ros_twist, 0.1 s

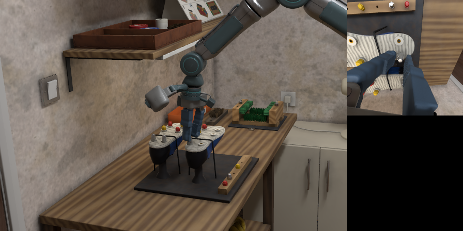R 699 -47 1000, 11 2 -99, 56 82 8, 23. Camera 476 1542 1557, 16 -94 -29, -99 -15 -5

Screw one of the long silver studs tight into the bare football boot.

twist: {linear: {x: -0.024, y: 0.006, z: -0.001}, angular: {x: -0.20, y: 0.10, z: 2.23}}
gripper: {position: 0.023}
